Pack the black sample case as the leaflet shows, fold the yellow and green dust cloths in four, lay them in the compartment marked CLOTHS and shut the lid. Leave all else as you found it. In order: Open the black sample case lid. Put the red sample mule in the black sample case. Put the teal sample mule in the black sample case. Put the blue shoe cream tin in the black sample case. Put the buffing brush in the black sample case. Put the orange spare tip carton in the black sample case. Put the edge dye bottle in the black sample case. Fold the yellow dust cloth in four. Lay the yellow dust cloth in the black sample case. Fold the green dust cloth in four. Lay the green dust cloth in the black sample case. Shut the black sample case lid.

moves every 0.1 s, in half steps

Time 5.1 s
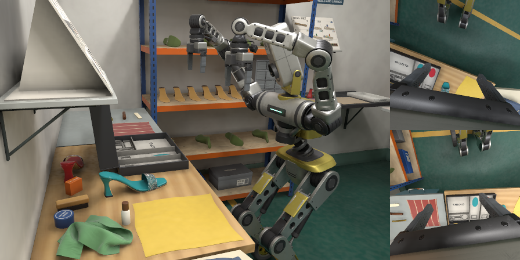C518 R502545623500600500548500412110e541523674 L540550544500600500548500412110e607517530

hold
R500496500 L500496500
R500484500e500484500 L500484500e500484500
R500466500e500466500 L500468500e500466500
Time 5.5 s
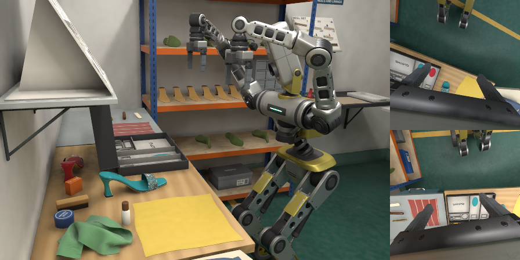C518 R502542623500600500548500412110e541522673 L540547544500600500548500412110e607516530

R500454500e501456498 L500454500e500456500
R500448500e500454496 L500448500e496458502
R500452500e500456496 L500450500e497458501
R500456500e501458498 L500456500e499458502
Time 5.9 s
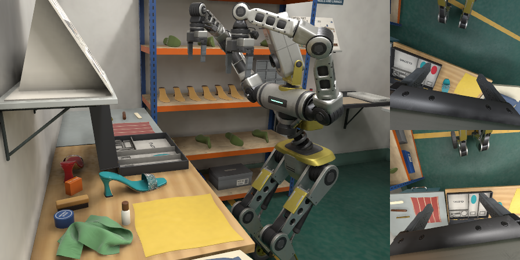C518 R502532623500600500548500412110e541512673 L540537544500600500548500412110e607507531

R500462500e499460502 L500462500e502458501
R500460500e499460502 L500460500e500458500
R500458500e500458500 L500458500e500458500
R500462500e501458503 L500464500e501458498
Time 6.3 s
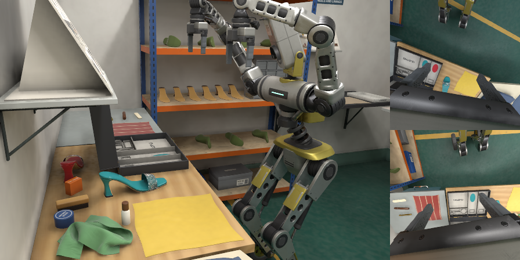C518 R502523623500600500548500412110e541503673 L540528544500600500548500412110e607498531

R500476500e499466509 L500476500e503462495
hold
L500500500
hold
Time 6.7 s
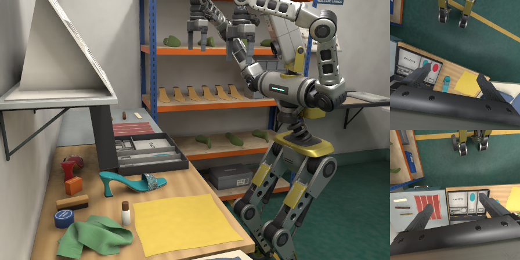C518 R502521623500600500548500412110e541499674 L540526544500600500548500412110e608493530

hold
hold
B502500499
B512500497
B527500493
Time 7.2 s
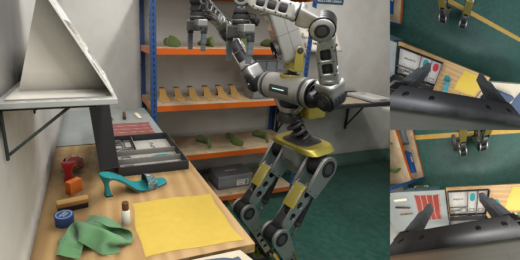C518 R501520623500600500548500412110e539499673 L539526544500600500548500412110e606493529

B542500490
B552499487
B557499486
B556499486
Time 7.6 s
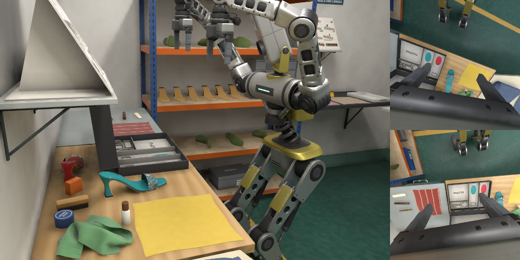C518 R483521617500600500545500411110e523499666 L518526537500600500545500411110e585493520

B550500487
B540500489
B526500493
B512499496
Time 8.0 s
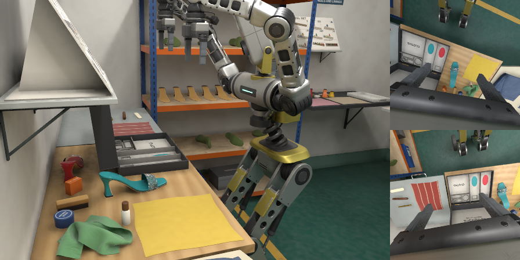C518 R467521612500600500542500409110e510499661 L499526531500600500542500409110e566493513

B507500491
B513500478
L497500501 B524499462
B534498448
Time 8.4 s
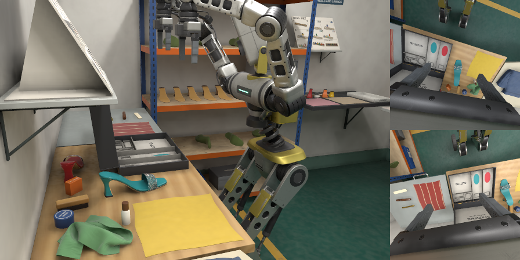C518 R464520617500600500536500407110e509499663 L491526534500600500536500407110e556493512

R496502502 B542498437
R501500503 L499500502 B546497431
B546497429
B544497432
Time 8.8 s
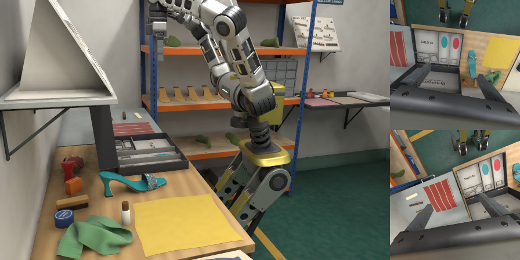C518 R453521634500600500517500401110e507499670 L464526547500600500517500401110e523493512

B540498439
B533499450
B523499463
B513499479
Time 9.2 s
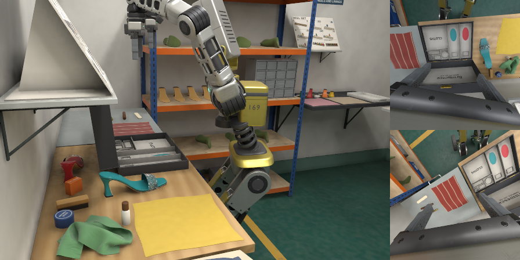C518 R447521648500600500502500400110e506499675 L444526561500600500502500400110e498493517

R503498499
L502500497
R500500496
hold
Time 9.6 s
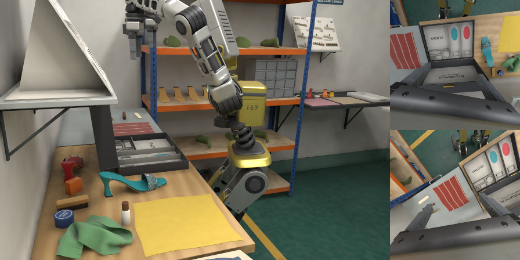C518 R448521649500600500500500400110e506499676 L444526562500600500500500400110e496493518

hold
hold
hold
R516526512500502500497 L503514479500490507500e508502463
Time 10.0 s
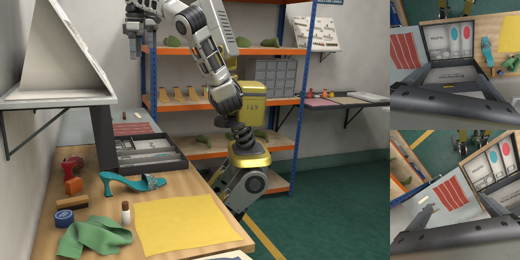C518 R447521649500600500500500400110e506499676 L443526562500600500500500400110e496493518

R535554527500506500492 L506530457499482513496e516508428
R553580540500510500500 L510538443498478520500e519514414
R563596548500510500495 L511540441497476521496e518520416
R570606552500510500500 L509540440496474519500e516526419
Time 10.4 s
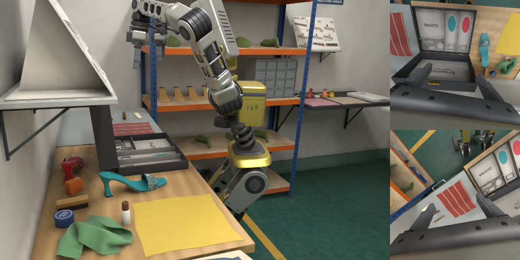C518 R459540658500600500494500400097e516507690 L445535550486599497518500402105e500496501

R571608553500512500495 L509540440496474519497e512530426
R568604551500512500500e554598570 L508542442496474514500e506534434
R563598548501510498495e554596554 L508542447497474510500e506532446
R546572533499506497500e536578537 L507532460497480505500e506522466
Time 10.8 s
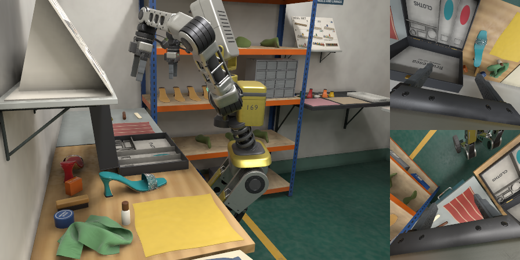C518 R473561668499600500486500401087e529528706 L447543538477597491537500407102e502503487

R527540518499504497500 L506518478499488502500e504512481
R516522512 L503510488500492500500e499508490
R515520511501502498500 L502510489500494500497e496508491
R514520512 L502510489500494500500e496510491
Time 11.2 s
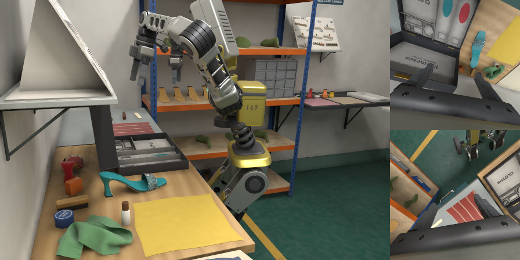C518 R477567671500600500484500401087e530540710 L448546535477597490542501409099e502505483

R514520512500502500500e497548510 L502510489500494500500e498510492
R513520510502504501500e506536506 L501510491500494500500e497508494
R513520510e517518503 L502508492498494499500e500506493
R513520510e531500499 L503510490499494502500
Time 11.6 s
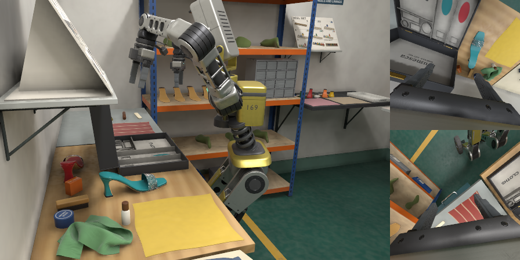C518 R479571673500600500482500402087e531548712 L448548533478597489546500411099e501507482

R515520511500502500500e544486495 L503510488499494502500
R522532515500504500495e572460484 L503514483500492500500
R534554524498506499500e610436466 L505526475502484497500
R547570534498508499495e617442454 L507538467503478495496
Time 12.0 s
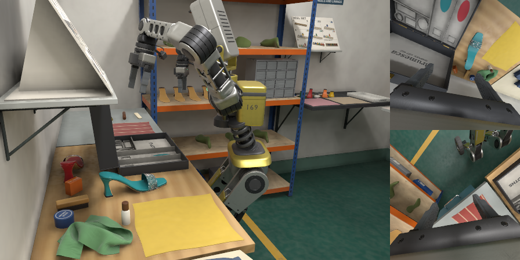C518 R485580678500600500479500402077e547540708 L449553529480597487554500416098e502508479

R553586540500510500500e603466453 L508546463504474493500e498532471
R552604542502510501500e585482457 L509554461508470491497e498538467
R514590512501510503500e523498488 L508560458510466490500
R450552467500506504500 L508560458511464488500e500548463
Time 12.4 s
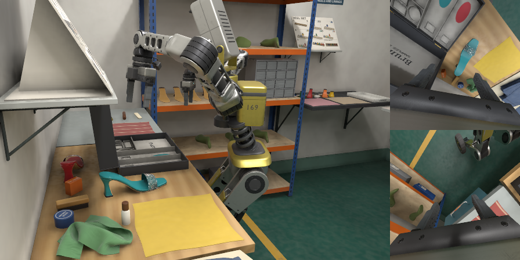C518 R491599682498600500472500404077e563535701 L451564520489599490572501431092e503516472

R405522436500504504500 L506560462511466488500e500554463
R393502429500502507500e348570556 L505556464513468489500
R404492433500500507500e350590536 L507550467511470493495
R418488441499500506500 L507544472510474494500
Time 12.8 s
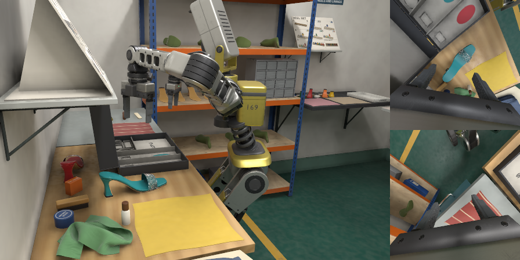C518 R470599668494600500471499404077e533549712 L452576512498600497586500450087e504526465

R427490446500500504500e363624493 L505540475510476494500
R427486442499498506500e368596473 L505538475510476494497e513542477
R422476423500494507500e364554456 L505548468513472494500e518556473
R421466408502490508500e364512444 L505556464515468495497e527566469
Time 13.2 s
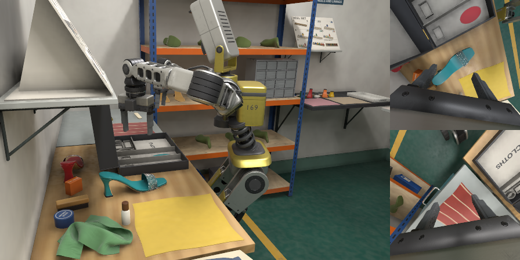C518 R454595654490599500474497404077e504569707 L453586506502600506595500468081e508536459

R428454396503484511500e375472440 L504560461516466496500
R441446394502482513500e395442437 L505558464516466496500
R449440392502480513500 L504552465515468497500
R453438392502478513500e428412433 L503542471512474500500e530544487
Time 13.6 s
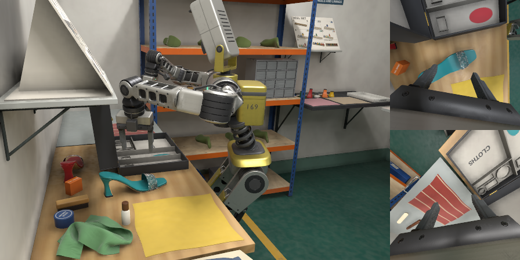C518 R441583631482598500487498401077e479561693 L454597499502598518600500492081e515547454

R456438392502478513500e447390435 L502524485507486500500e517530494
R457434394501480514500e459394428
R455438393499480513500e459424419 L500498500
R455438393497480512500
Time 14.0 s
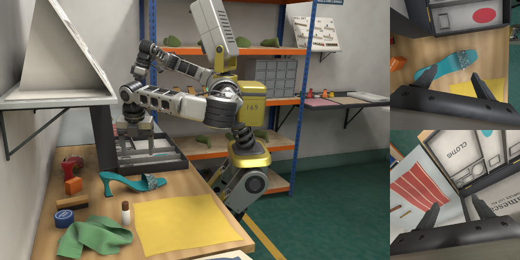C518 R431570608473596499502499400077e469540677 L454599497501598520600500495081e518551454

R456438392498478511500
R457438390499478513500
R456438392499478513500
R456436392497478512500
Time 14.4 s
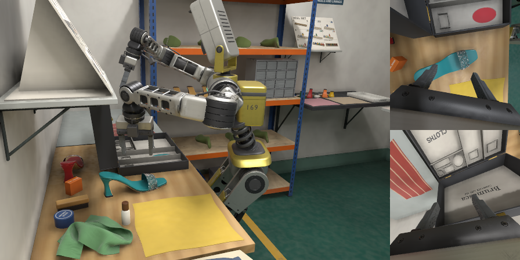C518 R422556585465594494518500402077e462532655 L454599497501598520600500495081e518551454

R456438392497478512500
R458440397497480512500
R466452416496484511500
R476466442496488507500
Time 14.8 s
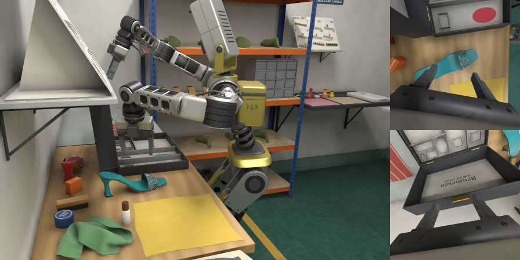C518 R414545565460591488530500405077e463525634 L454599497501598520600500495081e518551454

R486482471
R495494493499498502500
hold
R499500502499500502500
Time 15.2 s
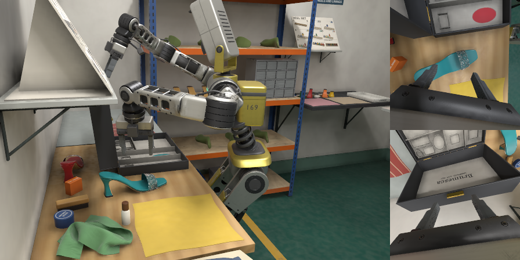C518 R413544563459590486532500405077e464524629 L454599497501598520600500495081e518551454

hold
hold
R490518497500500500495
R481536493500500500491
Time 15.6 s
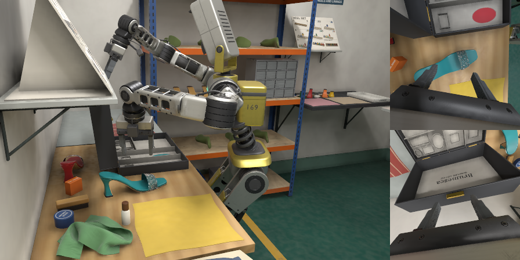C518 R412546562459590486532500405068e463525630 L454599497501598520600500495081e518551454

R474546492
R478540494
R488524497
hold
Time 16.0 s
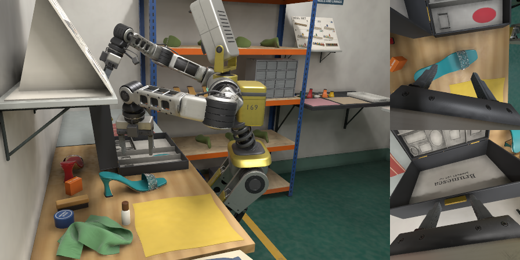C518 R408553561459590486532500405068e462529629 L454599497501598520600500495081e518551454

hold
R500498500498502499460
R500498500498502499460
R500500500500500500460
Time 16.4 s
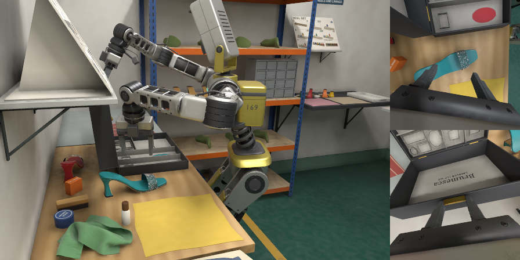C518 R408553561459590486532499405050e462529629 L454599497501598520600500495081e518551454

R499500502500500500490
R500500500500500500490
R500500500500500500490
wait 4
R528498512501500498500
R561498522503500495500
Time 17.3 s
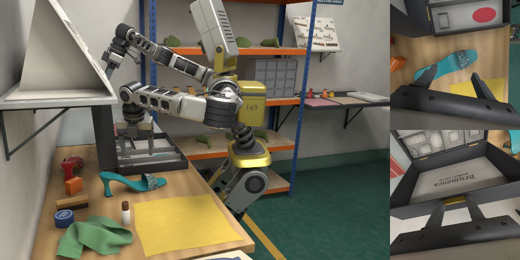C518 R412553562459590486532500405050e461529631 L454599497501598520600500495081e518551454

R589502530504500489500
R598508534505500484500
R602518536506500482500
R604526537506500482500e505494547
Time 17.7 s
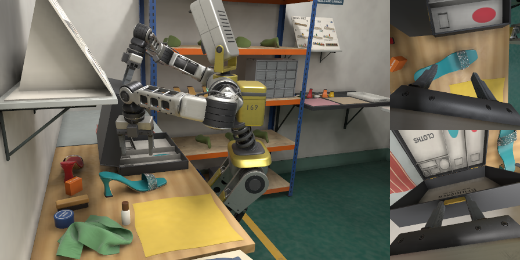C518 R433555569468594489532500405050e461528641 L454599497501598520600500495081e518551454

R602536536506500482500e509488544
R597540533507500481500e507496536
R579538527507500481500
R558530520506500482500
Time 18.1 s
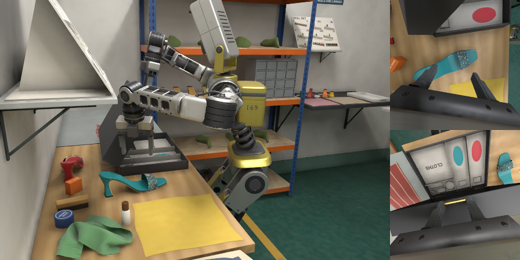C518 R450562575478597493532500405050e463528649 L454599497501598520600500495081e518551454

R532516512
hold
hold
hold
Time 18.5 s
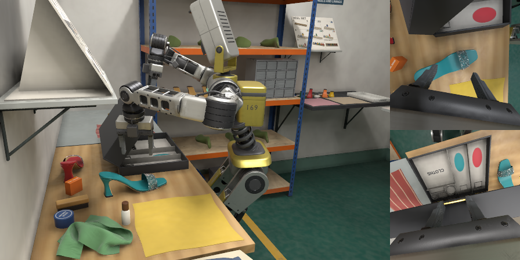C518 R454565577482598494532500405050e462529650 L454599497501598520600500495081e518551454

L471514490481498501500
L442526480464496502500
R500496500 L415532483455492502500e404460535
L401530491458490501500e384464553
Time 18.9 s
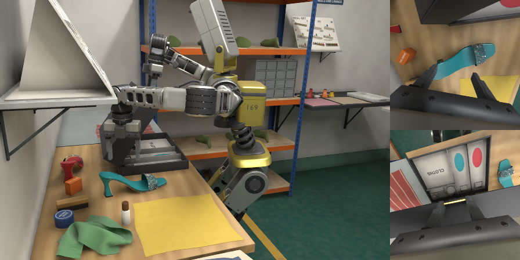C518 R454565577483598494532500405050e462529650 L441605494500600495600500500081e505544458

L398520517472490500500e387468564
L400506542487488502500e396476572
L401498556501486503500e411488571
L402498559508486502500e419498573
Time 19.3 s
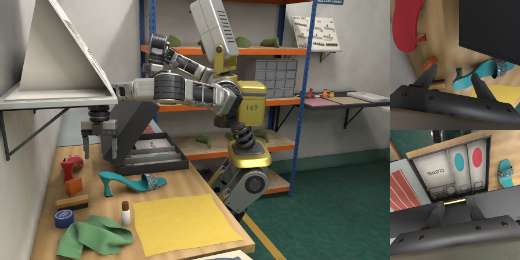C518 R454565577483598494532500405050e462529650 L419606503501599488600500509081e482539473

L402500559514486504500
L399504559519486504500
L398508557522486506500
L400508553522488506500
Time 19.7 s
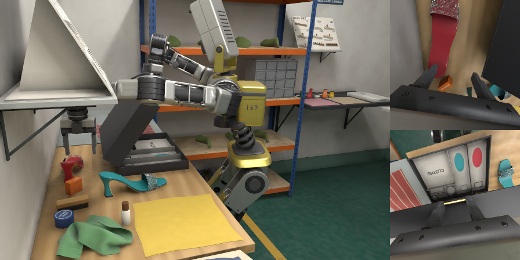C518 R454565577483598494532500405050e462529650 L400607514501600499598500518081e467544489

L414506545519490507500
L434506534516492505500
L465502517510494503500
hold
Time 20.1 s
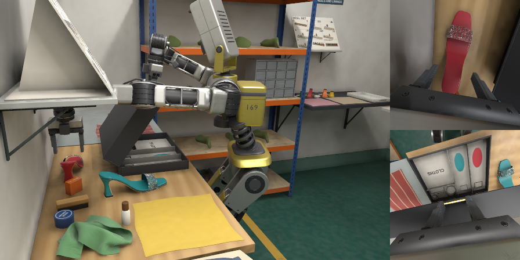C518 R454565577483598494532500405050e462529650 L387609521498599510597500524081e459551505

L498498499
hold
hold
hold
L499522497500502500494
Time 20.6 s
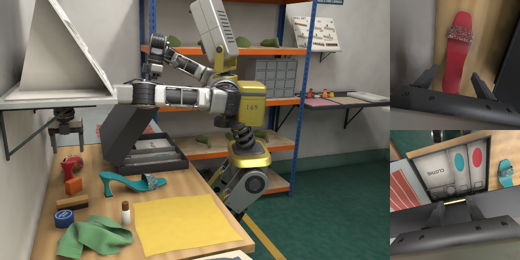C518 R454565577483598494532500405050e462529650 L386609521497599510597500524081e459551505

L499544497500502500487
L501556498
L500554500
L500544500
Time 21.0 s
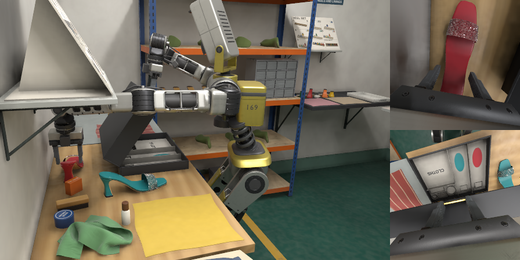C518 R454565577483598494532500405050e462529650 L386621521498599510597500523068e459556505

L500532500
L500516500
hold
hold
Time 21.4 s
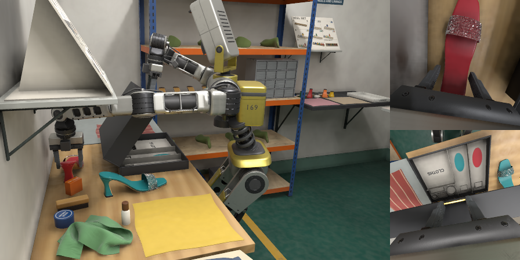C518 R454565577483598494532500405050e462529650 L386624521497599510597500523068e459559506

L500500500502500501460
L500500500502500501460
L501500498500500500460
L500500500498500499490
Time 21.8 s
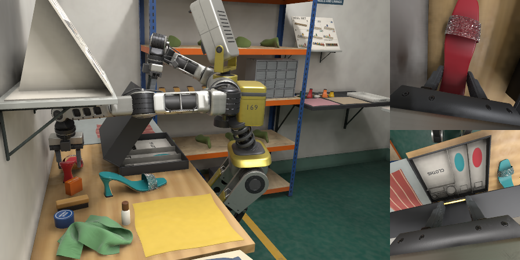C518 R454565577483598494532500405050e462529650 L386624520497599511597500523054e459559505

L500500500499500502490
L502500501500500500490
L501500498500500500500
hold
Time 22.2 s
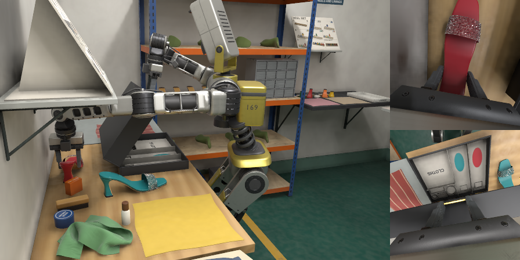C518 R454565577483598494532500405050e462529650 L386624520497599511597500523054e459559505

hold
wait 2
R519512507501500494500 L500468504
R537526512503500490500 L502438513
R547538515503500488500 L506424542
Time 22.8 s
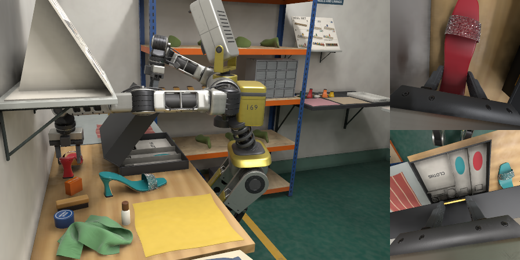C518 R457567578485599495532500405050e462530651 L386618522497599510597501523054e459555505

R547542515504500486500 L512428571498500499500
R545546514504500489500 L512430588497500498500
R543548513503500490500 L514430589
R537546512502500492500 L518430584498500499500e502454536
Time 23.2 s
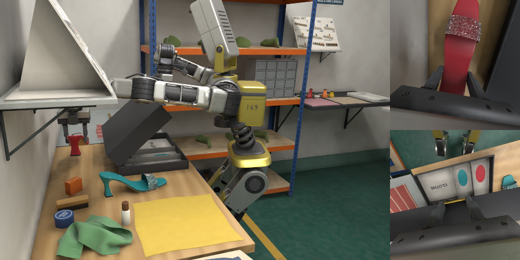C518 R466575581491600497532500405050e461534653 L389605536497600508597501523054e458547510

R527538509501500494500 L528428576
R516524505 L544422560
R504510500 L560420537500500500500
L574424508
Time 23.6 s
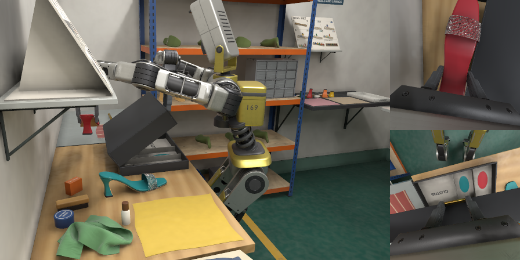C518 R471581582494600498532500405050e460536653 L398586551497600507597501523054e461535510

R498502499 L583430488
L588436472
L587440465
L587442460503502499500e557468429
